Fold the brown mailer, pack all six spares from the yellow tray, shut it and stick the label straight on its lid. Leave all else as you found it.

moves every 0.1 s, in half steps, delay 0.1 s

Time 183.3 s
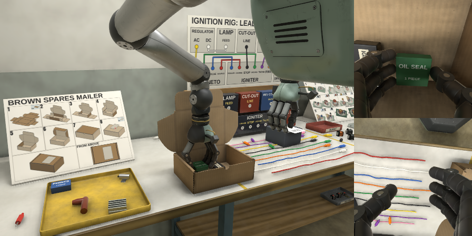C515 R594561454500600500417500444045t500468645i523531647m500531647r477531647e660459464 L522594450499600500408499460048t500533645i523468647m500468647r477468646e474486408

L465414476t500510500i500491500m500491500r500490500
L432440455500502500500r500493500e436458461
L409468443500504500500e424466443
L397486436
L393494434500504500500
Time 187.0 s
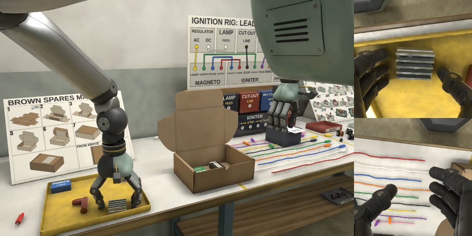C515 R594561454500600500417500444045t500468645i523531647m500531647r477531647e659459464 L462601399500600500402500479069t500544645i523458646m500458646r477457646e433479351

Lt500494500i500505500m500505500r500505500
Lt500491500i500509500m500509500r500509500
Lt500489500i500512500m500512500r500511500
Lt500489500i500512500m500512500r500512500
Lt500493499i500503500m500503500r500503500
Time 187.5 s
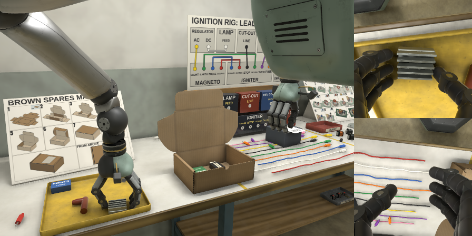C515 R594561454500600500417500444045t500468645i523531647m500531647r477531647e659459464 L462601399500600500402500479053t500536645i523466646m500466646r477465646e433479351

Lt500483496i500508499m500508499r500508499
Lt500477493i500512498m500512498r500511498
Lt500479494
Li500514497m500515497r500508498
Lt500485496i500514498m500512498r500503500
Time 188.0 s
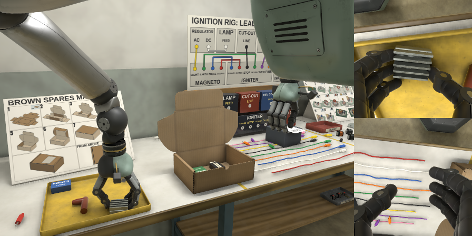C515 R594561454500600500417500444045t500468645i523531647m500531647r477531647e659459464 L462601399500600500402500479042t500528644i523468646m500468646r477478645e433479351

Lt500488497i500510498m500511498r500499500
Lt500490498i500509499m500510499r500497501
L499498497t500492498i500508499m500508499r500496501
L499478497t500492498i500507499
L502454501t500493499i500508499m500510499
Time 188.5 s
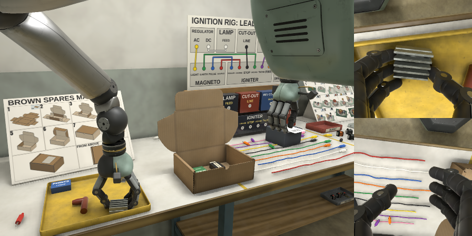C515 R594561454500600500417500444045t500468645i523531647m500531647r477531647e659459464 L462600399500600500402500479043t500529644i523469646m500468647r477477645e433479351

L518428519502496501500
L535414539500492500500m500509498r500499500e502466531
L555426570500488500500i500507499e515474576
L572446590497484501500t500492498i500506499m500507498r500499500e525482607
L582460597498484499500i500505499m500506499r500499500e540490620
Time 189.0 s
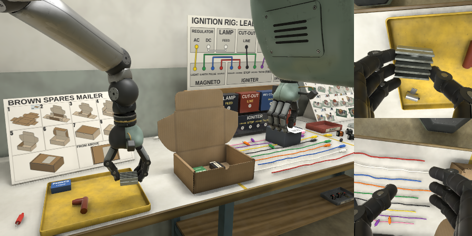C515 R594561454500600500417500444045t500468645i523531647m500531647r477531647e659459464 L470582410499600500404499472043t500530645i523470647m500469647r477476646e433472355

L586468592500488500500t500493498
L598478582500492500500
L609490569500494500500
L614496565t500492498i500506499m500507499
L616498564500498500500t500491498e584512598
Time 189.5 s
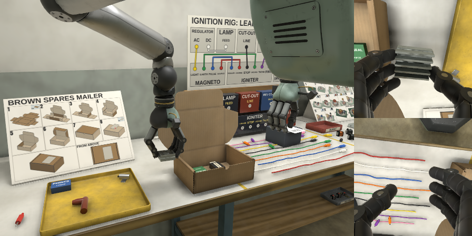C515 R594561454500600500417500444045t500468645i523531647m500531647r477531647e659459464 L496577433499600499407499463044t500530645i523470647m500469647r477475646e447472386

L614498563501496498500t500490498i500507499m500508499r500501500e588506588
L612498564
L611498561502498501500
L612500559502498501500t500491498
L592520549
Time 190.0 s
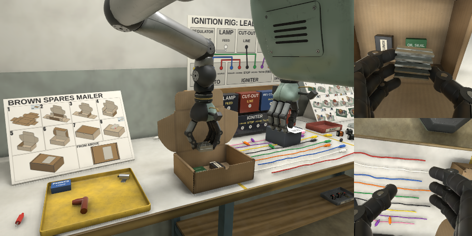C515 R594561454500600500417500444045t500468645i523531647m500531647r477531647e660459464 L527577451499600499408499461043t500530645i523470647m500469647r477476646e471475409

L569544537501498498500t500492498r500499500
L535564520
L508572506t500493499i500506499m500507499
L496560498e520530500
L497540497
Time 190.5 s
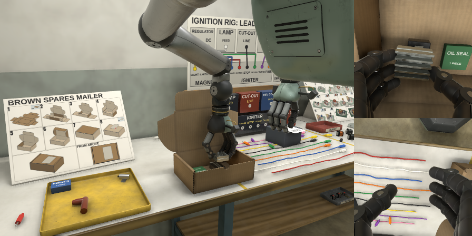C515 R594561454500600500417500444045t500468645i523531647m500531647r477531647e659459464 L539592459499600499408499460044t500530645i523470647m500469647r477475646e490485416

L499518497502500501500
hold
Lt500492498
L497498497
hold
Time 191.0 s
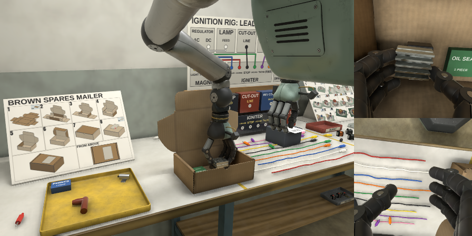C515 R594561454500600500417500444045t500468645i523531647m500531647r477531647e659459464 L539596459499600500408499460044t500531645i523470647m500469647r477475646e492487416

hold
L497498497
hold
L497498497
hold
hold
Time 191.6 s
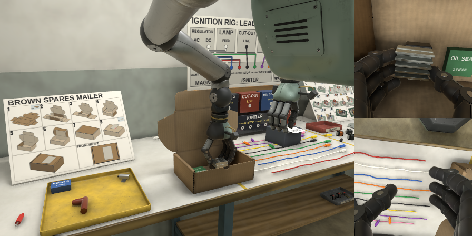C515 R594561454500600500417500444045t500468645i523531647m500531647r477531647e659459464 L539596458499600500408499460044t500530645i523470647m500469647r477475646e491487416

hold
Lt500496499i500503499m500503499
Lt500499500i500501500m500501500
L499496497t500501500i500499500m500499500r500499500
L499492497
L499474497t500501500i500499500m500499500r500498500
L498452495t500501500i500499500m500499500r500498500
L491426492t500506500i500495500m500495500r500494500
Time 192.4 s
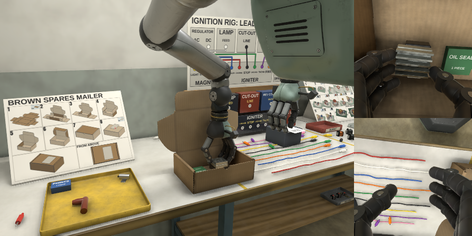C515 R594561454500600500417500444045t500468645i523531647m500531647r477531647e659459464 L539593458499600500408499460047t500532645i523468647m500468647r477474646e490486416

L475412483t500505500i500496500m500496500r500493501
L440434463m500498500r500493501
L405472443500502500500i500499500e407474458
L387492434e400482444
L387496434498502499500e404486434
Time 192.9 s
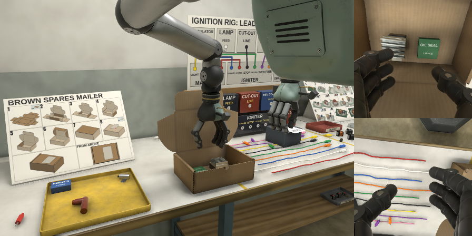C515 R594561454500600500417500444045t500468645i523531647m500531647r477531647e659459464 L527578451499600500408499460055t500536645i523465647m500464647r477466647e474476411

L389498434498502499500r500499500e408488425
L391496435
L389494434499502502500
L389498434
L391500435500504500500e440486408
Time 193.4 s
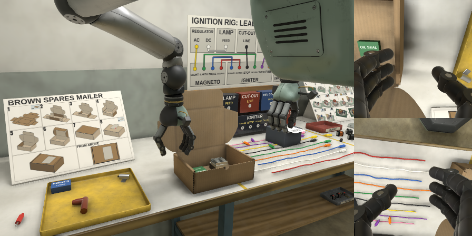C515 R594561454500600500417500444045t500468645i523531647m500531647r477531647e660459464 L496577434499600500407499462055t500537645i523465647m500464647r477465647e449472389

L392502433500504500500
L393504434500504500500
L393508430499506502500
L392510431499506502500
L392510431500506500500e479490408
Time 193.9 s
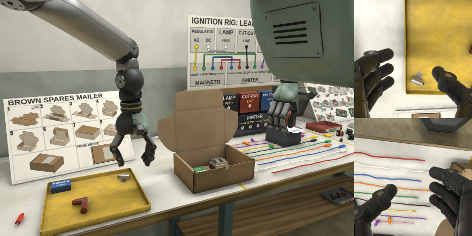C515 R594561454500600500417500444045t500468645i523531647m500531647r477531647e660459464 L467578416499600500406499466055t500537645i523465647m500464647r477465647e435470361

L400510435500506500500e487494416
L407508438499506502500e491498424
L428508449e496500444
L451504468500502500500
L479500484
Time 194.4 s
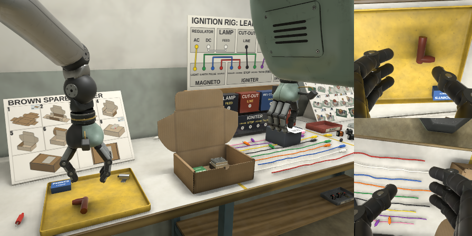C515 R594561454500600500417500444045t500468645i523531647m500531647r477531647e660459464 L442581399499600500404499471055t500537645i523465647m500464647r477465647e431469338

hold
L503498499
hold
hold
hold
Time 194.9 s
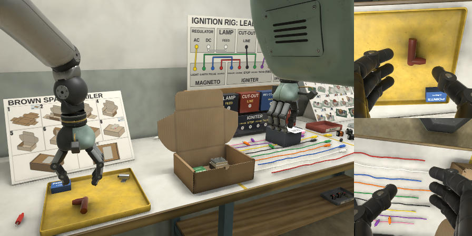C515 R594561454500600500417500444045t500468645i523531647m500531647r477531647e659459464 L438581397500600500404500471055t500537645i523465647m500464647r477465647e431469335

L504498500
hold
L504498500
hold
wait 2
L503512499t500497500i500503500m500504500r500503500
